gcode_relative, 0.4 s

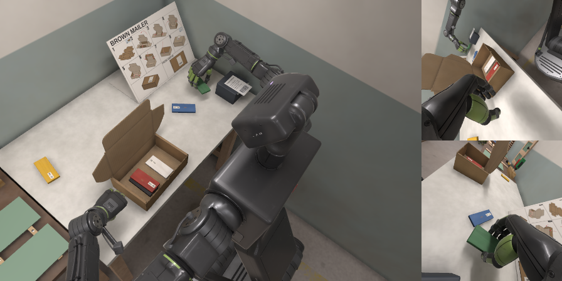R 504 -415 881, 1 1 -100, 30 95 1, 42, tips 16 17 124, 21 74 125, 4 74 125, -12 73 122, -27 70 109. L 351 264 909, 33 1 -94, -1 100 1, 30, tips 15 -24 124, 21 -69 125, 4 -69 126, -13 -70 122, -28 -72 109. Base. Camera -14 417 1883, 24 -50 -83, -80 -59 13

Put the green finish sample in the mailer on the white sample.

T1 G91 G1 X-0.4 Y-0.2 Z48.1 A0.0 B0.0 C0.0 S27.5
T1 M100 (thumb) -1.2 -10.9 4.1
T1 M100 (index) -0.3 7.5 2.0
T1 M100 (middle) 0.0 3.4 0.4
T1 M100 (ring) -0.5 1.6 -0.2
T2 G91 G1 X0.0 Y0.0 Z0.0 A0.0 B0.0 C0.0 S29.9
